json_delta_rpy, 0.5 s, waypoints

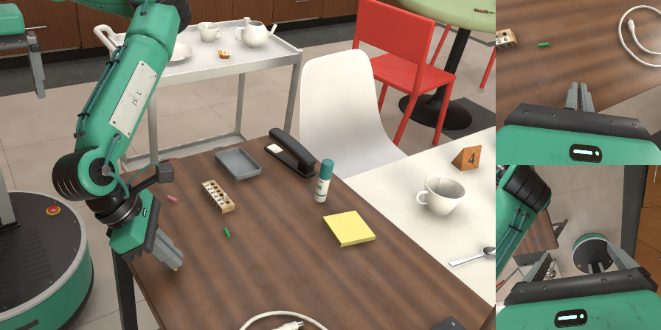R 569 104 1058, 0 0 -100, 0 -100 0, 110. L 756 294 809, 29 51 -81, 87 -49 0, 5. Camera 1239 84 1386, -66 47 -58, 52 85 8

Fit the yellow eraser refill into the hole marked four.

{"right": {"position": {"x": -0.2, "y": 0.0, "z": 0.1}, "rotation": {"roll": 0.1, "pitch": -0.1, "yaw": 0.0}}, "left": {"position": {"x": -32.5, "y": 42.3, "z": 37.1}, "rotation": {"roll": 0.0, "pitch": 0.0, "yaw": -8.0}, "grip": 0.00}}
